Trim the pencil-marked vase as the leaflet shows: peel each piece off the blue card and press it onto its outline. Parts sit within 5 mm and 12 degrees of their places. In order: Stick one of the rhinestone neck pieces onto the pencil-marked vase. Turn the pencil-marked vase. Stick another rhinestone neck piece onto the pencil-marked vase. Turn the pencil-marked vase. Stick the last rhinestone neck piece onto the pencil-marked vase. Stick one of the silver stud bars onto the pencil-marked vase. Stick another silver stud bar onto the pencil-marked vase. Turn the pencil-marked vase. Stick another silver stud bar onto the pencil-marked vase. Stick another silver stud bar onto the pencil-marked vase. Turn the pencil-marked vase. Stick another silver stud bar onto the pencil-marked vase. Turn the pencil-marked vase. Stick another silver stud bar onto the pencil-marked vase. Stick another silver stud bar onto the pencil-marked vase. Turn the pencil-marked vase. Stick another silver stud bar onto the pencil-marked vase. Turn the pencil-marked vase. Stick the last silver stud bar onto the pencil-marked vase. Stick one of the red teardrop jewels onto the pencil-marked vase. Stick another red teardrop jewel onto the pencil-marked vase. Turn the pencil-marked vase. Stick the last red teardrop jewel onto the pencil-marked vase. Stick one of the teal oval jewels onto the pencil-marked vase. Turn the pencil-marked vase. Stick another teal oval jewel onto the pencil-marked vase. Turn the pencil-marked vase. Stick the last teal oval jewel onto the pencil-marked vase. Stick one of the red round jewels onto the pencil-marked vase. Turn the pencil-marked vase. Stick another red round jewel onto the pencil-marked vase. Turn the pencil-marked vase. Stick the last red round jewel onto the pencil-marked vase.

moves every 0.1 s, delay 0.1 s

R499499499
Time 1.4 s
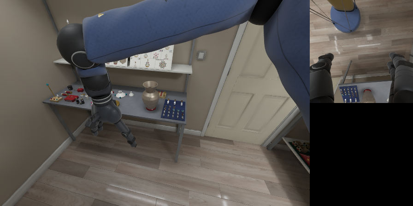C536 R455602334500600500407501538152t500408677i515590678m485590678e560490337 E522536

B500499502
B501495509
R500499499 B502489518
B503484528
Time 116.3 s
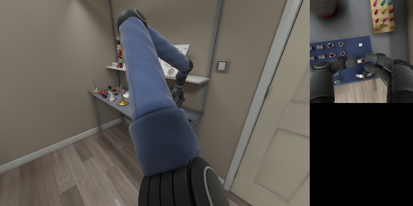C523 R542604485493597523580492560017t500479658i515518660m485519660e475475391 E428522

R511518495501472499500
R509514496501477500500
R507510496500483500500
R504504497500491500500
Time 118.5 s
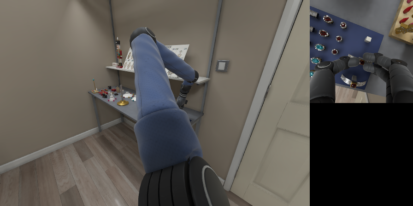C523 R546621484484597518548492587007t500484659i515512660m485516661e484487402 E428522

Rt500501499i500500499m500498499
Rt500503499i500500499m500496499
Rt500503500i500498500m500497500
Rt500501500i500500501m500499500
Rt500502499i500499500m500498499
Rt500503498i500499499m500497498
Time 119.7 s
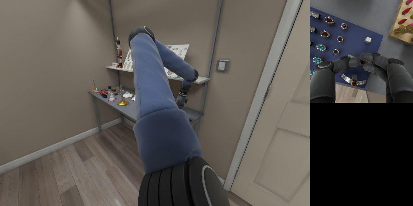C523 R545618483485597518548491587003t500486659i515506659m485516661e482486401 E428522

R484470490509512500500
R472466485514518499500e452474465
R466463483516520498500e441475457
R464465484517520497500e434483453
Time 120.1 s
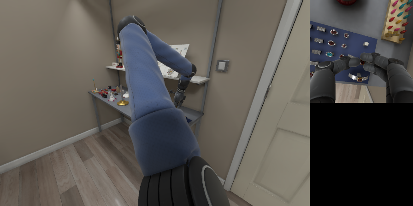C523 R540607481489594531560482578003t500486659i515506659m485517661e470477391 E428522

R463468485517520497500
R462470486517519497500
R461472487517517496500
R460474488517516495500e421524447
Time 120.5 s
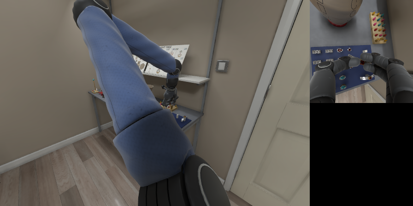C523 R525593476504584554578463551003t500486659i515506659m485517661e442472370 E428522

R459476489518516495500e420535444
R458477490518516495500e420548442
R456479492519515495500e422560440
R455481495520515494500e431563439
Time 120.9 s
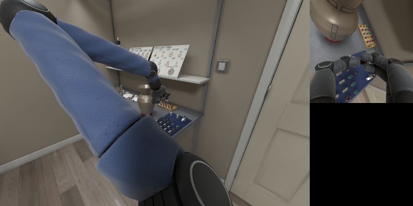C523 R509583472524567570584449521003t500486659i515506659m485517661e410484345 E428522

R455484497521514494500e439570442
R456486499521514494500e446580448
R457490503522513495500e454587456
R458493508524512495500e464590466
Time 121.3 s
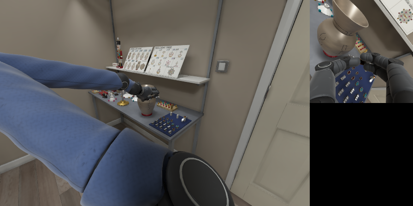C522 R493576471540546579581442493003t500486658i515506659m485517661e386510321 E428522

R461497513525511495500e473592478
R463501518526511495500e482591491
R466506524527510495500e490592504
R472512531529509496500e499590522
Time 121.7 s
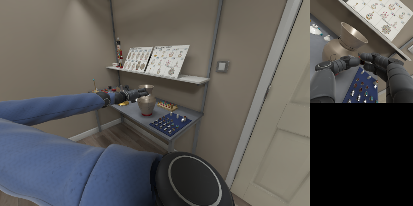C522 R475572477557513581573447457003t500486659i515506659m485517661e374543310 E428522

R480515534527507498500
R489517532522504499500t500503499m500494497
R495508523516502499500
R500504510508501499500
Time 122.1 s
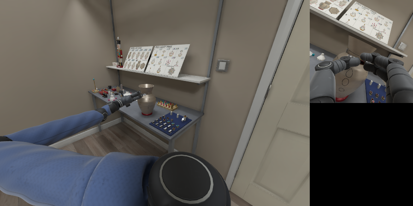C523 R465577489565484574566465434003t500486659i515506659m485516661e376572320 E428522

hold
hold
hold
hold
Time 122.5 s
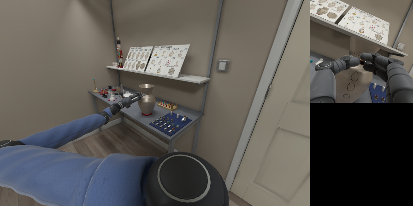C523 R465578492566478572565469431003t500485659i515506659m485516661e377578323 E428522

R501499500
hold
hold
R501498499
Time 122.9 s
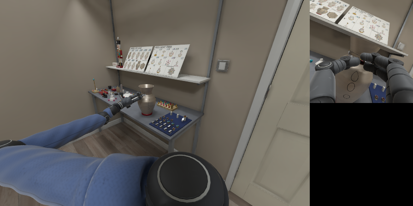C523 R465578492566478572565469431003t500485659i515506659m485516661e377578323 E428522

hold
R502498500
R506497505501500500500
R510496510
R511497511501500500500
R509498508
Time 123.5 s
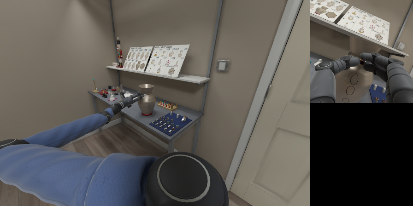C523 R467578494566477572565469431003t500485659i515506659m485516661e378579327 E428522

R506498505e504503510
R504498502e503501507
R503499501e503503506
R503499501e502505504
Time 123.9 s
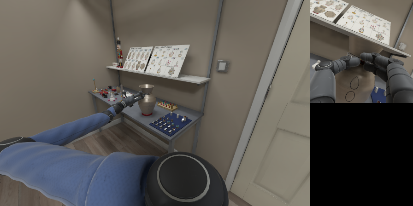C523 R469578497566477572565470430003t500485659i515506659m485516661e379580330 E428522

Re502502505
hold
hold
Ri500499500m500495497
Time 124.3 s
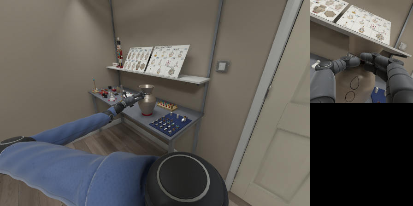C523 R470578498566477572565470430003t500485659i515506659m485516661e379580330 E428522

Rt500501499m500498499
Rt500499500i500501500m500501500
Rt500498500i500503500m500502500
Rt500496500i500505500m500504500
R501498499t500495500i500505500m500505500
Rt500491501i500512501m500507500
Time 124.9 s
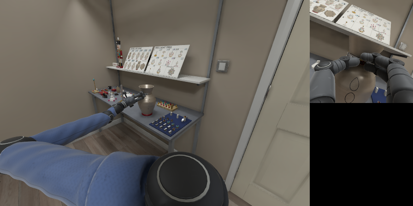C523 R470579498566477572565469430007t500484659i515508659m485518660e379580330 E428522

Rt500492501m500503500
Rt500494501i500508501m500499500
Rt500497500
hold
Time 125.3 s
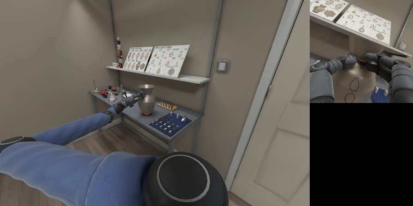C523 R470579498566477572565469430022t500476659i515518659m485523660e379580330 E428522

Rt500502499
R501498499500500499500t500503500
R501496500499502496500t500503500
R502495502498504492500
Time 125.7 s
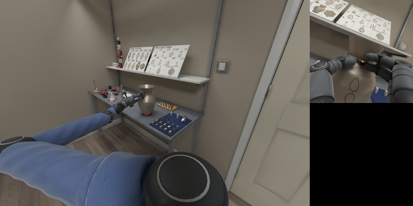C523 R470579498566477572565469430022t500476659i515520660m485521660e379580330 E428522

R501495504499505493500
R501497503500504496500
R503496500500499499500
R504497497499495501500
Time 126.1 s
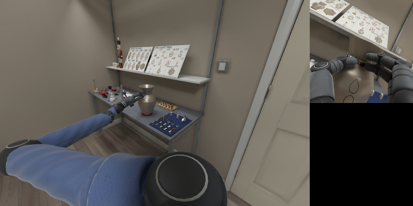C523 R470578499568472568558463427020t500478658i515520660m485521660e381585333 E428522

R502497498500498501500
R499498501501504499500m500501500
R500499501501502499500
R503498498499496501500
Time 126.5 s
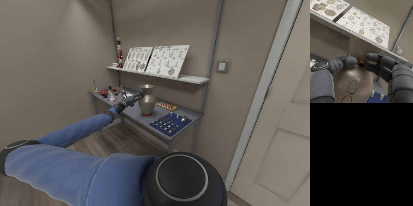C522 R470577499567473569559463428020t500478658i515520660m485521660e381585333 E428522

R503497496499496501500e499493500
R501497498500501500500e501498504
R499499499
R498500499501501500500
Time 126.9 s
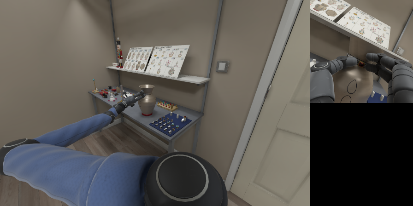C522 R471577499566473571560462430021t500478659i515520660m485521660e380583332 E428522

R499500497
R499501496
hold
hold
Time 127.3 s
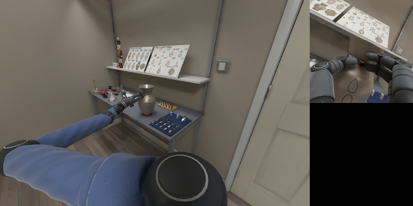C523 R470578498566473570560463429021t500478659i515520660m485521660e380584331 E428522

hold
hold
hold
R500498498
hold
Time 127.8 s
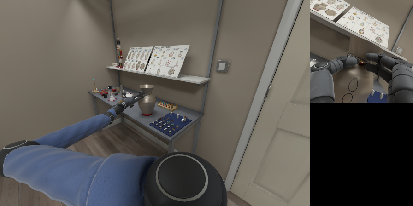C523 R470578498566473570560463429021t500478659i515520660m485521660e380585331 E428522

R500497498
hold
R500498499
hold
